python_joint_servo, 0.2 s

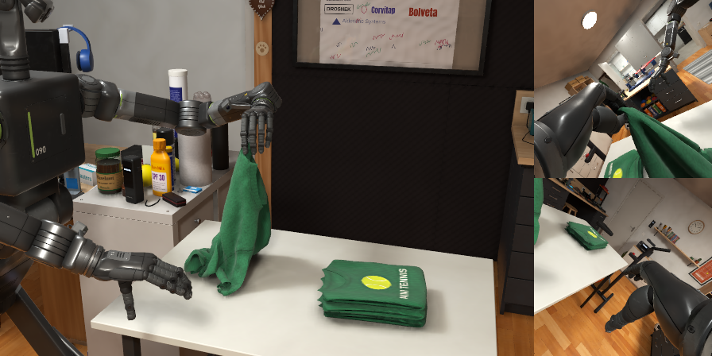R joints 114 67 -145 109 -27 -14 122, 513 -293 953, 39 17 -91, 82 38 43, 96, tips 15 -12 123, 21 106 124, 4 106 125, -13 107 122, -28 104 102. L joints 64 45 -45 80 -52 64 117, 537 145 1130, 17 -60 -78, -10 78 -62, 0, tips 15 -46 122, 24 -58 126, 4 -55 125, -12 -50 122, -27 -51 109. Torso joints 337. Base. Camera 1019 -1165 1531, -30 90 -32, 95 32 0
right.servo_j([1.991, 1.164, -2.531, 1.903, -0.480, -0.240, 2.137])
right.gripper.move(0.096)
right.move_thumb(0.015, -0.012, 0.123)
right.move_index(0.021, 0.106, 0.124)
right.move_middle(0.004, 0.106, 0.125)
right.move_ring(-0.013, 0.107, 0.122)
right.move_little(-0.028, 0.104, 0.102)
left.servo_j([1.121, 0.786, -0.792, 1.400, -0.908, 1.114, 2.039])
left.gripper.move(0.000)
left.move_thumb(0.015, -0.046, 0.122)
left.move_index(0.024, -0.058, 0.126)
left.move_middle(0.004, -0.055, 0.125)
left.move_ring(-0.012, -0.050, 0.122)
left.move_little(-0.027, -0.051, 0.109)
torso.move(0.337)
base.move(0.000, 0.000, 0.000)

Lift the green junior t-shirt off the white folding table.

left.servo_j([1.140, 0.792, -0.774, 1.427, -0.883, 1.082, 2.094])
left.move_thumb(0.018, -0.068, 0.110)
left.move_index(0.020, -0.039, 0.118)
left.move_middle(0.005, -0.047, 0.122)
left.move_ring(-0.012, -0.051, 0.122)
